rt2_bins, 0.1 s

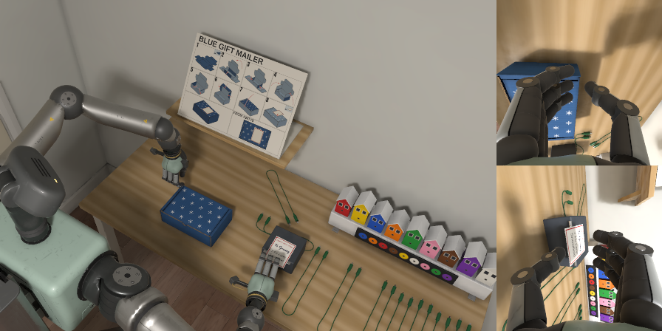R 475 -414 893, 91 27 -32, 33 -1 94, 39, tips 0 -29 145, 23 28 146, 0 27 147, -23 27 147. L 614 41 896, 12 0 -99, 99 3 12, 15, tips 0 17 145, 23 -16 146, 0 -16 147, -23 -16 147. Base. Camera -225 -721 2243, 57 32 -75, 52 -85 3

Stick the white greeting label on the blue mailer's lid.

0 130 127 121 127 114 128 200 128 130 128 128 126 128 128 126 128 128 126 128 128 128 128 128 128 128 223 128 128 128 128 128 128 128 128 128 128 128 128 128 128 128
